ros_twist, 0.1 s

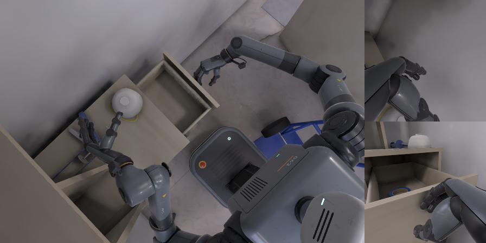R 469 -153 759, -33 60 -73, 72 66 21, 34, tips 17 20 124, 25 68 124, 6 73 125, -13 40 66. L 562 220 1186, 72 -64 -26, -56 -76 33, 96, tips 17 13 122, 29 -106 123, 6 -107 125, -18 -107 121. Camera 373 90 1920, 4 -4 -100, -69 -72 1

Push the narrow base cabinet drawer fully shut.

right_twist: {linear: {x: 0.007, y: 0.211, z: 0.000}, angular: {x: 0.00, y: 0.00, z: 0.00}}
right_gripper: {position: 0.038}
right_thumb: {thumb_x: 0.000, thumb_y: 0.000, thumb_z: 0.000}
right_index: {index_x: 0.000, index_y: 0.000, index_z: 0.000}
right_middle: {middle_x: 0.000, middle_y: 0.000, middle_z: 0.000}
right_ring: {ring_x: 0.000, ring_y: 0.000, ring_z: 0.000}
left_twist: {linear: {x: 0.001, y: -0.001, z: 0.000}, angular: {x: 0.00, y: 0.00, z: 0.00}}
left_gripper: {position: 0.096}
left_thumb: {thumb_x: 0.000, thumb_y: 0.000, thumb_z: 0.000}
left_index: {index_x: 0.000, index_y: 0.000, index_z: 0.000}
left_middle: {middle_x: 0.000, middle_y: 0.000, middle_z: 0.000}
left_ring: {ring_x: 0.000, ring_y: 0.000, ring_z: 0.000}
